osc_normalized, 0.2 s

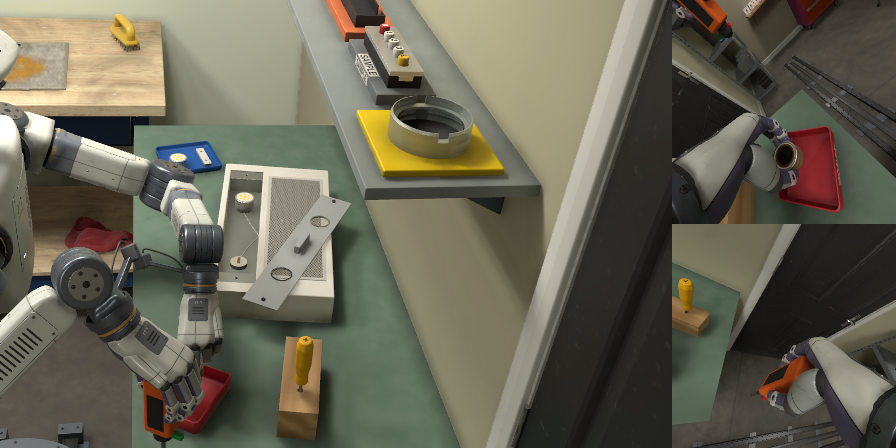R 367 -472 299, 0 0 -100, 91 -42 0, 35, tips 19 22 124, 21 73 126, 4 72 125, -12 70 122, -28 68 109. L 415 -208 93, 1 0 -100, 9 100 0, 39, tips 15 -20 124, 24 -74 125, 6 -74 125, -10 -42 56, -22 -42 51. Base. Camera 355 -1291 1179, 22 79 -57, 98 -19 10

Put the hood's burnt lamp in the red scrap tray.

[0.000, 0.000, 0.000, 0.000, 0.000, 0.000, 0.57, 0.000, 0.000, 0.000, 0.000, 0.000, 0.000, 0.000, 0.000, 0.000, 0.000, 0.000, 0.000, 0.000, 0.000, 0.000, 0.001, -0.004, -0.053, 0.000, 0.000, 0.000, 0.50, 0.000, 0.000, 0.000, 0.000, 0.000, 0.000, 0.000, 0.000, 0.000, 0.000, 0.000, 0.000, 0.000, 0.000, 0.000, 0.000, 0.000, 0.000]
